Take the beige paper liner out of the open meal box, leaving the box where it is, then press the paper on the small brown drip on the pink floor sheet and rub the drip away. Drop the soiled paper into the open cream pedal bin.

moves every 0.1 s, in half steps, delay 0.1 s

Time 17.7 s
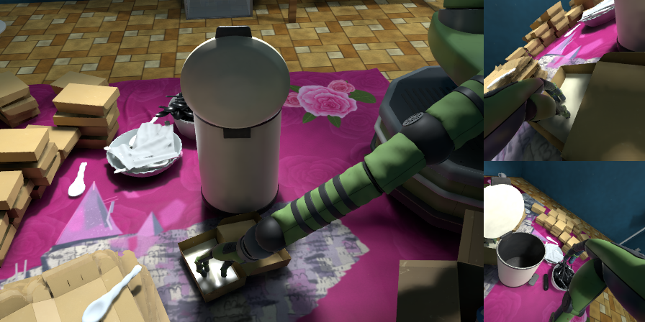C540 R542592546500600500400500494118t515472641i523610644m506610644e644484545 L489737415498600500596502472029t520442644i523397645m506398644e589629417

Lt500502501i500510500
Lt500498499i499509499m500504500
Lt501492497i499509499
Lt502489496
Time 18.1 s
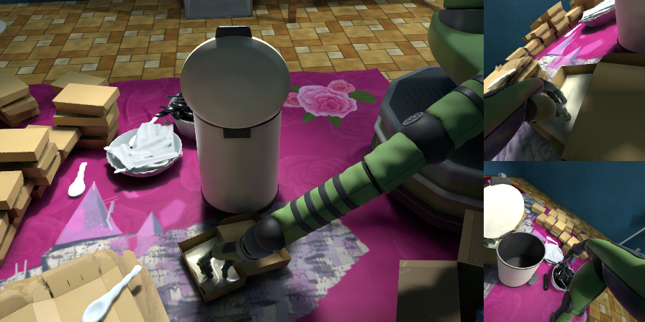C540 R542592545500600500400500494118t515472641i523610644m506610644e644484545 L489737415498600500596502472021t519444644i524404644m506411644e589629417

hold
Lt501500500
Lt499505502
Lt499506502
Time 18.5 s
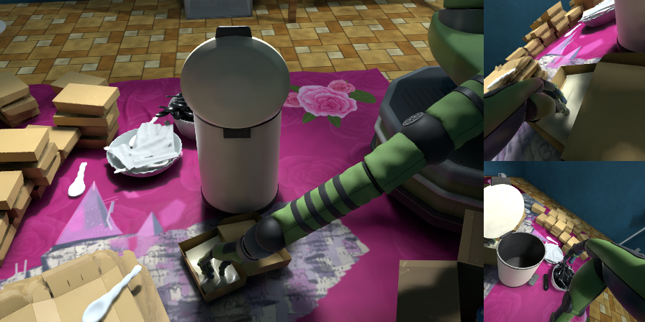C540 R542592545500600500400500494118t515472641i523610644m506610644e645484545 L489738415498600500596502472012t521436641i523406643m506412643e589629417

hold
hold
L500502500498500496500
L500496500498500493500
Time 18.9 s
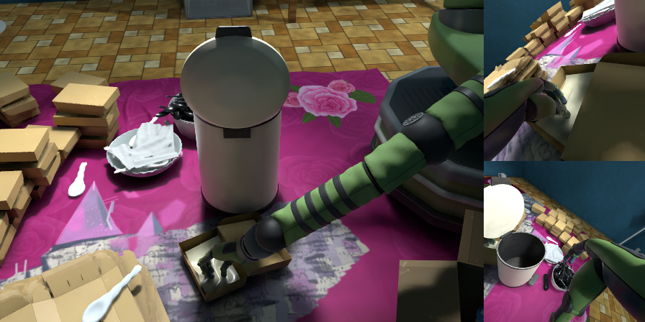C540 R542592545500600500400500494118t515472641i523610644m506610644e645484545 L489737415498600500596502473016t520441643i523406643m506412643e589629417

L503492500498500490500
L503494500
L503498500
hold
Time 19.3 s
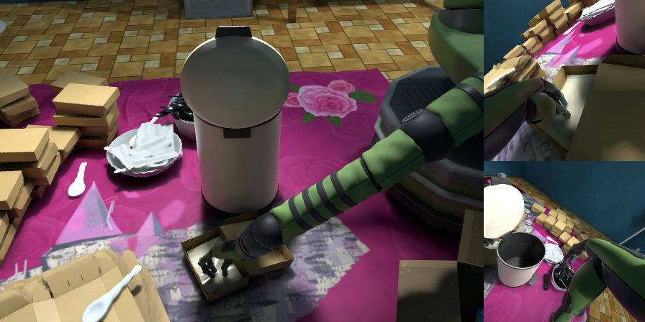C540 R542592545500600500400500494118t515472641i523610644m506610644e645484545 L490736415502600499596498473014t520441643i523411644m506412644e588625416

hold
hold
hold
hold
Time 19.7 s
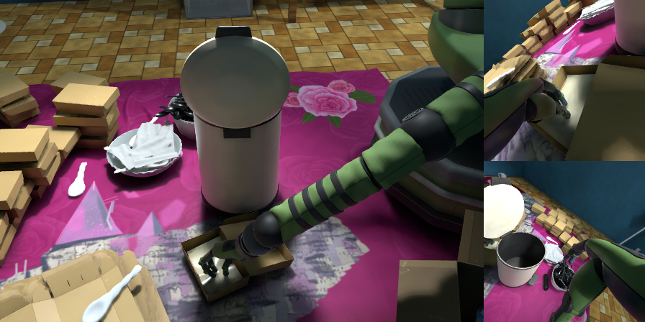C540 R542592545500600500400500494118t515472641i523610644m506610644e645484545 L490736415502600499596498473014t520441643i523411644m506412644e588625415

hold
hold
hold
Lt497521503i500486499m500482500
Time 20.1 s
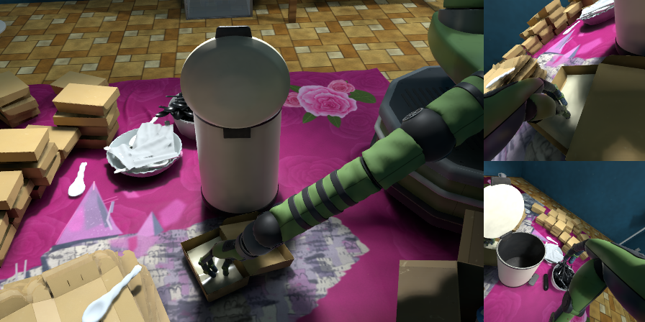C540 R542592545500600500400500494118t515472641i523610644m506610644e645484545 L490736415502600499596498473014t520441643i523411644m506412644e588625416

hold
Li500488500m500482500
Li500494501
Li500495501
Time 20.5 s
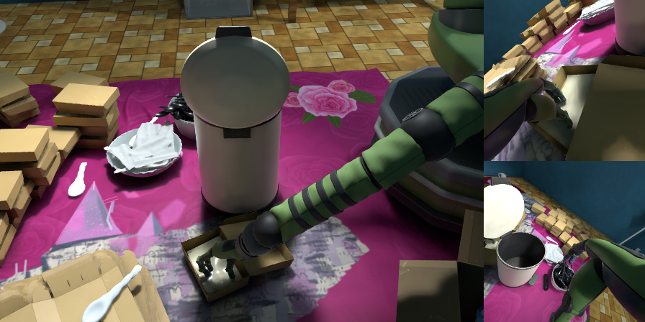C540 R542592545500600500400500494118t515472641i523610644m506610644e645484545 L490736415502600499596498473051t517461646i523396643m506392644e588625416

Li500494500
hold
hold
hold
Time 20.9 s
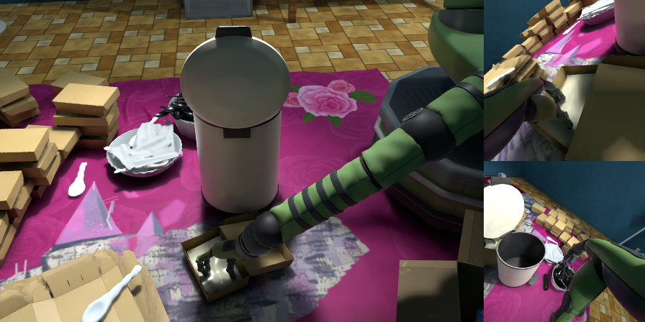C540 R542592545500600500400500494118t515472641i523610644m506610644e645484545 L490736415502600499596498473056t517461646i523390644m506390644e588625416

L497510500
L499516499
L499518499
L499516499
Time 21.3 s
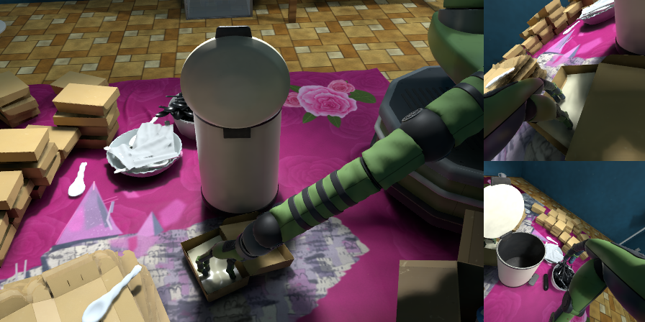C540 R542592545500600500400500494118t515472641i523610644m506610644e645484545 L490737415502600499596498472056t517461646i523390644m506390644e588627418

Lm500499500
Lm499498500
Lt499498500m499497500
Lt500497500m498496500
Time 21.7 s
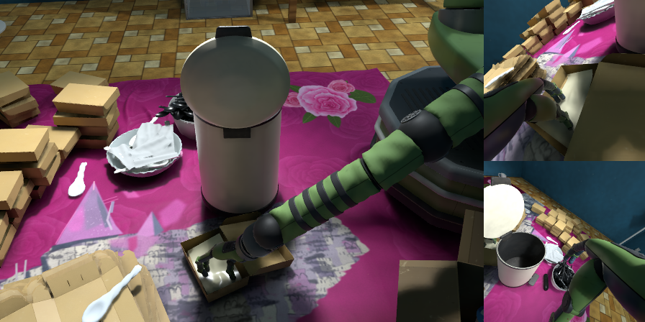C540 R542592546500600500400500494118t515472641i523610644m506610644e644484545 L489737415502600500596498472057t517462646i523390644m506390644e588628418

Lt500496500m498495500
Lt500495500i500507500m499506500
Lt500495500i501518502m501518500
Lt500495500i501518502
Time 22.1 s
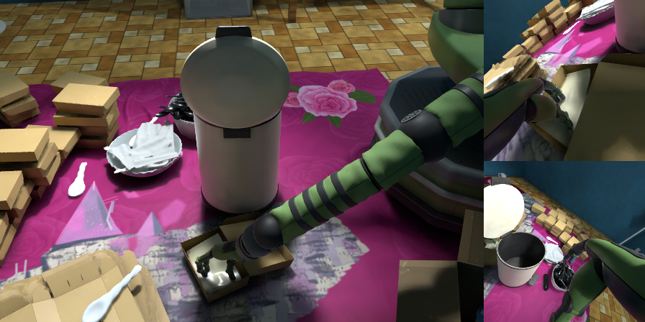C540 R542592545500600500400500494118t515472641i523610644m506610644e644484545 L490737415502600500596498472053t517461646i523394644m505391643e588628418

Lt501494500i500516501m501517500
L503514500t501493499m500513500
Lt501492499i499515500m500509500
Lt501490498i499513499m500504500
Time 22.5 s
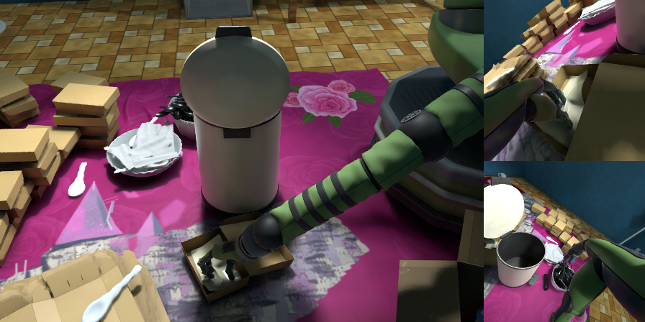C540 R542592546500600500400500494118t515472641i523610644m506610644e644484545 L489737415501600500596499473035t517459646i524405645m506414644e588628419

L504514501498500496500t501492499i499512499
Lt500501500i499511499
Lt500504500i499508499
Li499507500
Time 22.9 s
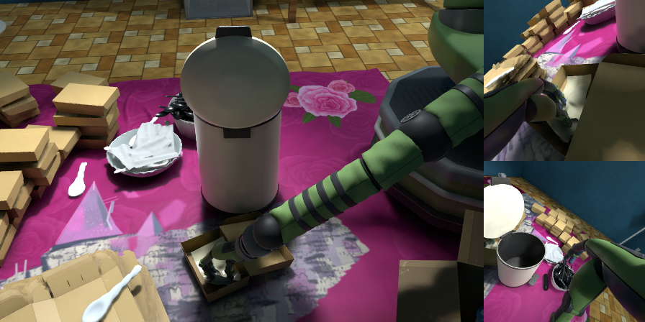C540 R542592545500600500400500494118t515472641i523610644m506610644e644484545 L489737415502600499596498473029t517457645i524410644m506416643e588628419

hold
hold
Lt500499500i500509500m500509500
Li502512501m500510502
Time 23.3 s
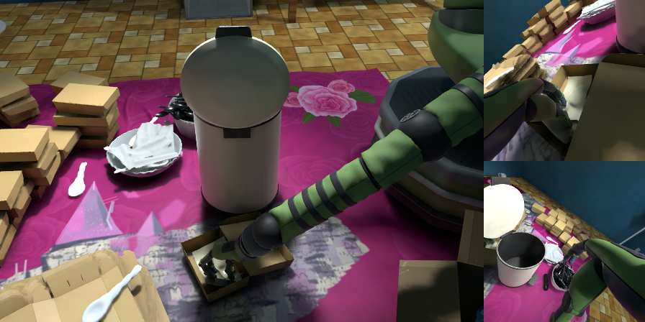C540 R542592545500600500400500494118t515472641i523610644m506610644e644484545 L489737415502600499596498473031t517460645i523412644m506416643e588628419

Lm500510502
Li501512501m500510501
Lt501497500i500512500m500512499
Li499513500m500512499
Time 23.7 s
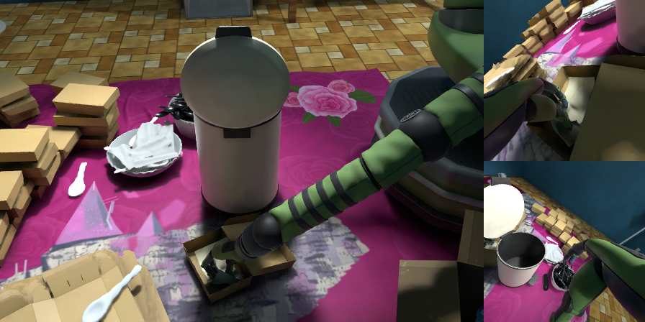C540 R542592545500600500400500494118t515472641i523610644m506610644e644484545 L489737415502600499596498473023t516463646i526419645m506429645e588628419

Li499513499m500509498
Li498513499m500505499
Li498514499
Li497514498
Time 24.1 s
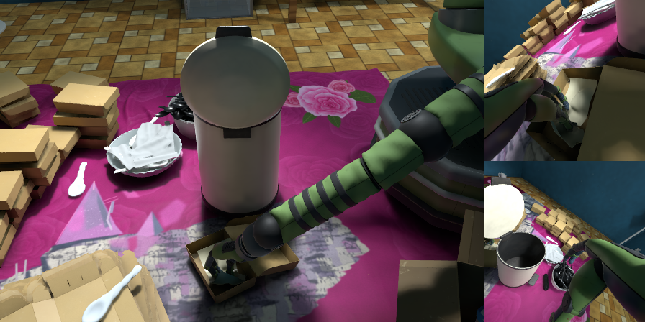C540 R542592545500600500400500494118t515472641i523610644m506610644e644484545 L489737415501600500596499473017t516465646i526425645m506440643e588628418

Li497515497
Li497516496
Li498514498
Lt502491500i499506499m500508501
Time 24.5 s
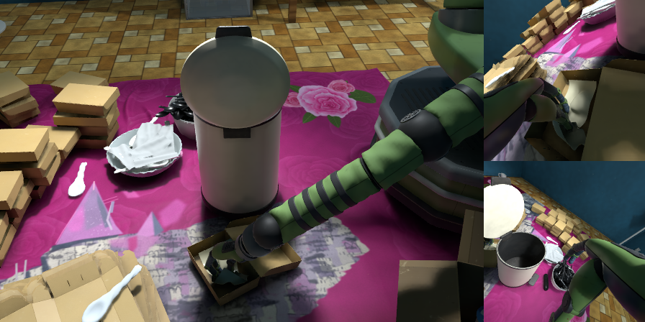C540 R542592545500600500400500494118t515472641i523610644m506610644e644484545 L489737415502600499596498473013t516465646i524433645m506441643e588628419

Lt503481498i500512498m499515492
Li498516495m499515492
Li498516494m499515491
Li497516494m499514491
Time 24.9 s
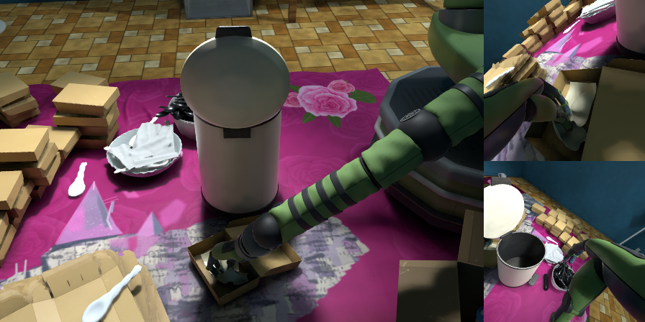C540 R542592545500600500400500494118t515472641i523610644m506610644e644484545 L490737415503600499596497473003t516463646i524440644m506450639e588628419

Li497516493m499514490
Li497515493m500514490
Li497515493m501513490
Li498515493m500513490
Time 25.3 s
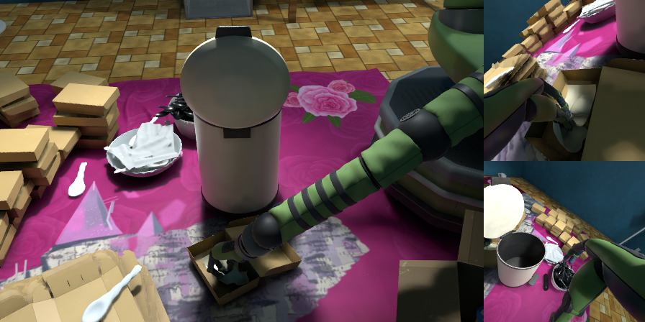C540 R542592545500600500400500494118t515472641i523610644m506610644e644484545 L489737415503600499596497473000t517464646i522447641m507456636e588628419

Li498515492
Li498515492m500513489
hold
Lm500512489
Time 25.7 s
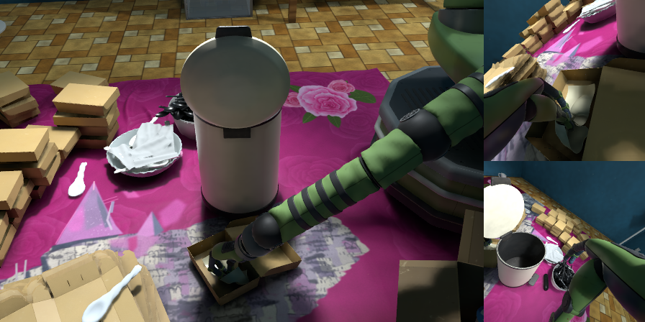C540 R542592545500600500400500494118t515472641i523610644m506610644e644484545 L489737415503600499596497473000t518465646i523448641m505461632e588628419

Li497515492
Lm500512489
Lm500503493
hold
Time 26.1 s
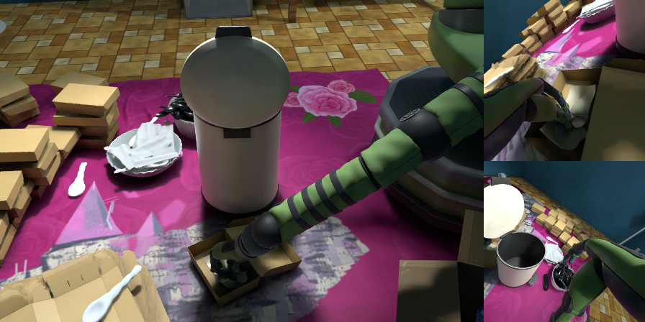C540 R542592546500600500400500494118t515472641i523610644m506610644e644484545 L490737415503600499596497473000t518464646i523448641m505473621e588628419

Lm499501494
L500514500501500501500m500501496
L497514503502500507500m500501497
L495512503502500510500
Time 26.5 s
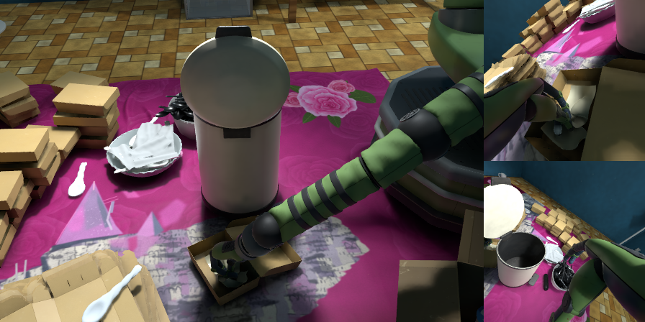C540 R542592546500600500400500494118t515472641i523610644m506610644e644484545 L489737415502600499596497473000t518464646i523449641m505474614e588628419

L492512503502500513500
L490512505504500514500
L490512505504500514500
L490512505505500512500
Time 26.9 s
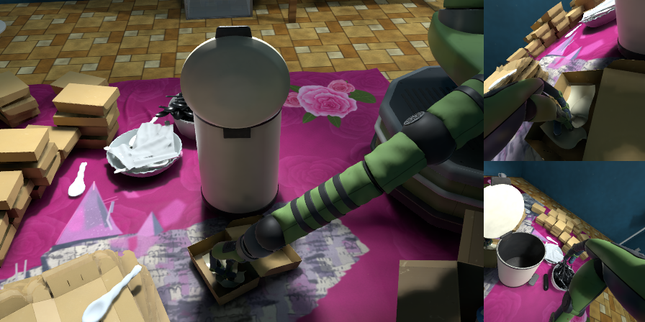C540 R542592546500600500400500494118t515472641i523610644m506610644e644484545 L488737415495600501596505473000t518464646i523449641m505474613e590628415

L489512506505500512500
L490512505504500514500
L490512505504500514500
L490512505504500514500t502476497
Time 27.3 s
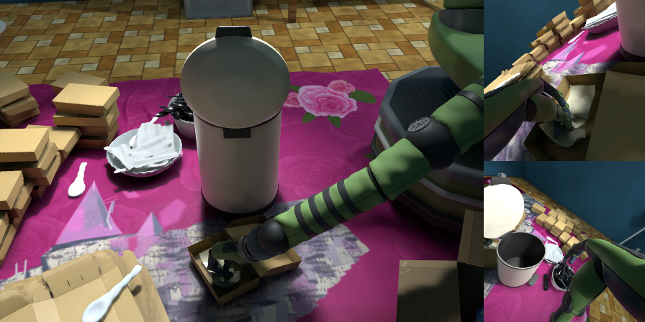C540 R542592546500600500400500494118t515472641i523610644m506610644e644484545 L486737416488599503595512473000t518464646i523449641m505474613e592631414

L489512506505500515500t504467493
L492512503505500512500t504467493
Lt504467493i497515492
Lt505467492i497515492
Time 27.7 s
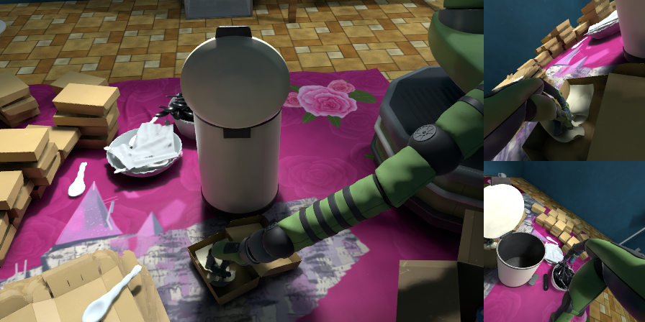C540 R542592545500600500400500494118t515472641i523610644m506610644e644484545 L484737417480598506594520473000t518460646i524446641m505474613e594634415

L497510500t505467492
Lt503479496i496515493
Lt502486498i496515493
Lt502485498
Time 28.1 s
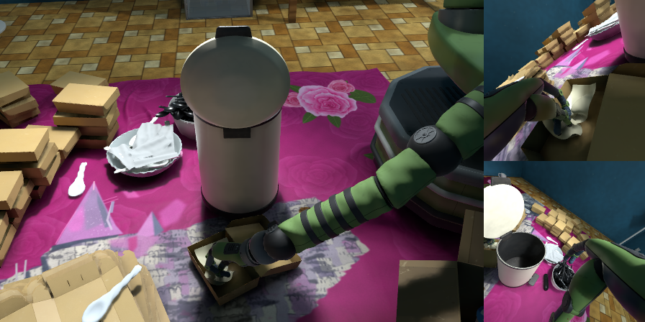C540 R542592545500600500400500494118t515472641i523610644m506610644e644484545 L483737417480598506594521473000t517457646i525443641m505474613e594635416

L500506500499500501500t504476495
L500500500500500503500t505468491
L497494500500500506500t506467491
L493490502502500507500t504476494i497515493
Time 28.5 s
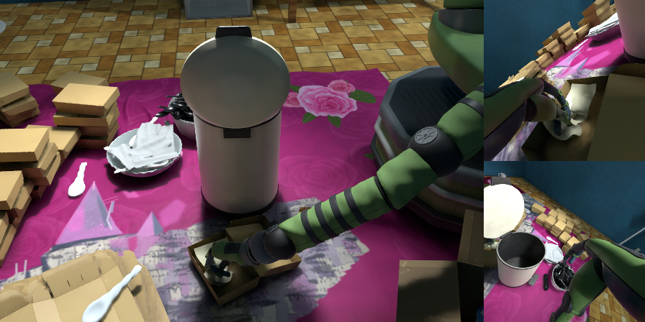C540 R542592545500600500400500494118t515472641i523610644m506610644e644484545 L483737417479598506594522473000t517454646i525442641m505474613e595634413

L486488504502500510500t502488497i496515493
L483492504504500514500t502492498
L478494504505500515500t502492498
L478498504505500518500t503492498
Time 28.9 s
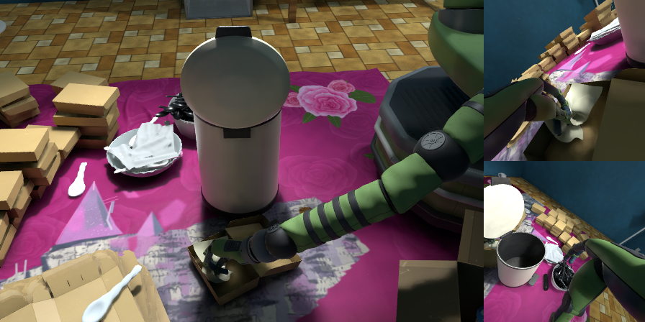C540 R542592545500600500400500494118t515472641i523610644m506610644e645484545 L481734418473596507592528474000t516454646i524441641m505474613e597636412

L480504504505500515500
L485510505505500515500i498515493
L486508504504500514500t503491499
L490506502
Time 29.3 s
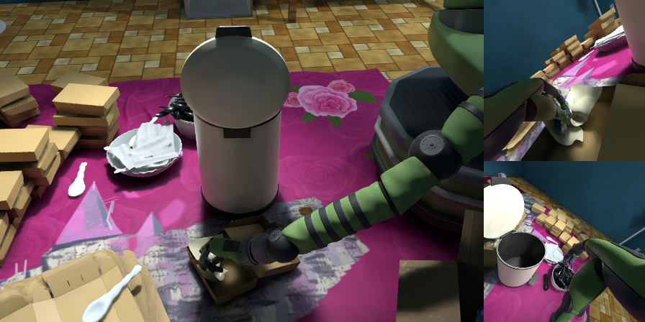C540 R542592545500600500400500494118t515472641i523610644m506610644e645484545 L478733419464593510589537475000t517456646i524442641m505474613e595639421

hold
Li496515493
hold
hold
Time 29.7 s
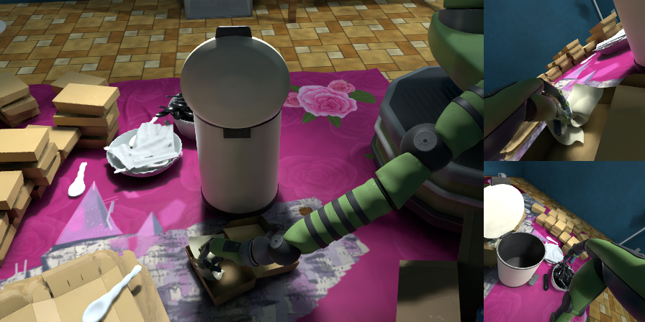C540 R542592545500600500400500494118t515472641i523610644m506610644e645484545 L477733419461592511588540475000t517455646i524443641m505474613e594639423

hold
L498496496499500499500
L503486494498500496500
L508468494498500493500
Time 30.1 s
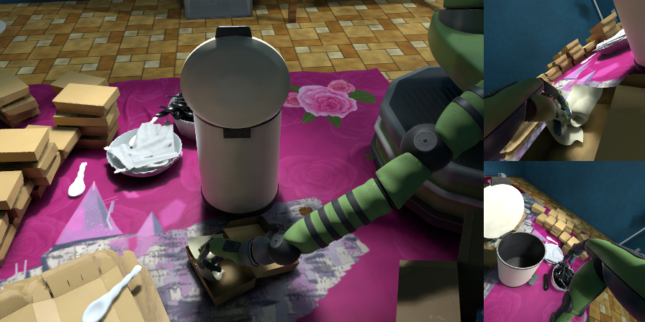C540 R542592545500600500400500494118t515472641i523610644m506610644e645484545 L477732419461592510588540475000t516456646i524443641m505474613e597640418

L513454501498500490500
L513434504498500487500
L513420506496500486500
L518414513496500483500
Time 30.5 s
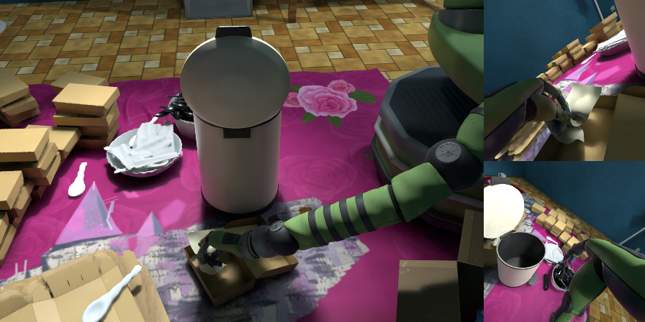C540 R542592546500600500400500494118t515472641i523610644m506610644e645484545 L478723419466594509590535474000t516456646i524443641m505474613e598628399

L525416520496500480500
L531430525496500480500
L530444527496500483500
L521468519
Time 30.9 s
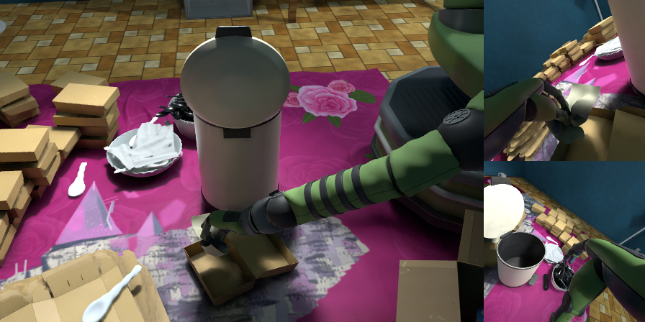C540 R542592545500600500400500494118t515472641i523610644m506610644e644484545 L483709422475597506593525474000t516456646i524443641m505474613e591602392

L509486511498500493500
hold
hold
hold
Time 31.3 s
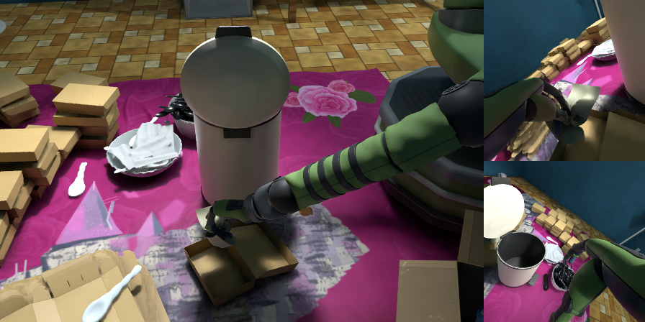C540 R542592545500600500400500494118t515472641i523610644m506610644e645484545 L486706424479598505594522474000t516456646i524443641m505474613e589597393

L499502501
hold
L509502508499504499500
L525502517497512497500
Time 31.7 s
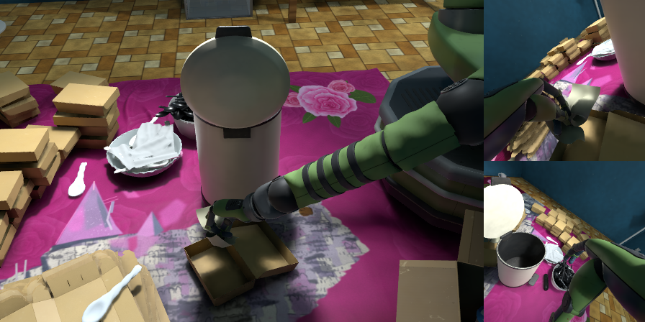C540 R542592545500600500400500494118t515472641i523610644m506610644e645484545 L486706424479598505594521474000t516456646i524443641m505474613e589596393

L546502530495520493500
L562500539494528492500
L576498550492534488500
L590500556491538486500
